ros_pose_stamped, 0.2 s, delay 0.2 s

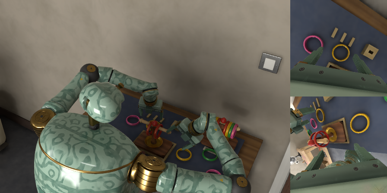R 425 -195 1008, 3 59 -81, -3 -81 -59, 95. L 581 22 936, 26 6 -96, 26 -97 1, 96. Base. Camera -607 -587 2085, 70 38 -61, 50 -86 3
right_pose: {position: {x: 0.4250, y: -0.1946, z: 1.0078}, orientation: {x: -0.950, y: 0.018, z: -0.012, w: 0.310}}
right_gripper: {position: 0.0950}
left_pose: {position: {x: 0.5813, y: 0.0220, z: 0.9361}, orientation: {x: -0.982, y: -0.130, z: -0.134, w: 0.013}}
left_gripper: {position: 0.0958}
base: {forward: 0.0000, left: 0.0000, turn_left: 0.000}

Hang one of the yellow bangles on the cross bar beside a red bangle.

right_pose: {position: {x: 0.4280, y: -0.2203, z: 0.9818}, orientation: {x: -0.952, y: -0.231, z: -0.116, w: 0.162}}
left_pose: {position: {x: 0.5817, y: 0.0048, z: 0.9262}, orientation: {x: -0.982, y: -0.130, z: -0.135, w: 0.012}}
base: {forward: 0.0001, left: 0.0000, turn_left: 0.000}
